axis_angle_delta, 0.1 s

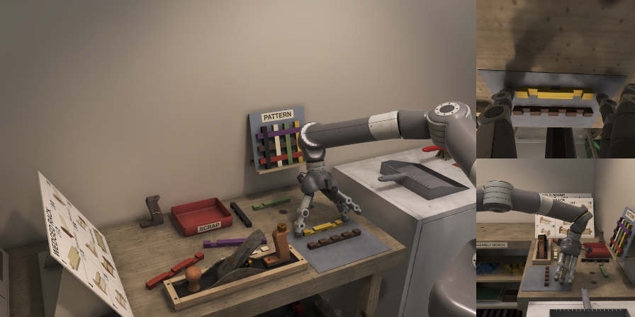R 604 -181 30, -30 9 -95, -35 -94 2, 152, tips 0 -92 176, 30 123 159, 0 91 178, -30 125 156. Base. Camera -20 894 793, 62 -67 -41, -73 -68 1

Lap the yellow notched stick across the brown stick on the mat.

position: -0.2 0.0 0.1; rotation: -0.36 -0.93 0.00 10.0; thumb: 0.0 0.0 0.1; index: 0.0 0.3 -0.3; middle: 0.0 -0.1 0.0; ring: 0.0 0.0 0.0
base: 0.0 0.0 0.0
